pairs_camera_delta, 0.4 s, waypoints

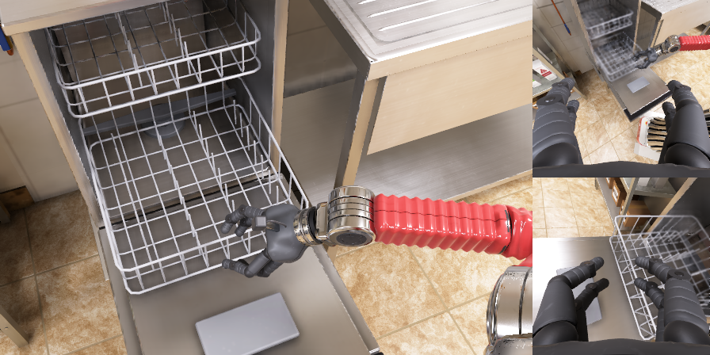R -53 118 957, -76 26 60, -6 -94 33, 43, tips 18 -32 147, 18 28 147, -18 28 147, -18 -28 147. L -213 207 420, 10 -28 96, 98 17 -5, 126, tips 18 74 147, 18 -74 147, -18 -74 147, -18 74 147. Camera 1592, 2 -59 -81

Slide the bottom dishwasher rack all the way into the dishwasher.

R: position x=-1 y=+26 z=+34 grip=-18 thumb thumb_x=+0 thumb_y=+10 thumb_z=+0 index index_x=+0 index_y=-10 index_z=+0 middle middle_x=+0 middle_y=-10 middle_z=+0 ring ring_x=+0 ring_y=+10 ring_z=+0 | L: position x=-2 y=+25 z=+35 rotation rx=+0.0 ry=+0.2 rz=-0.2
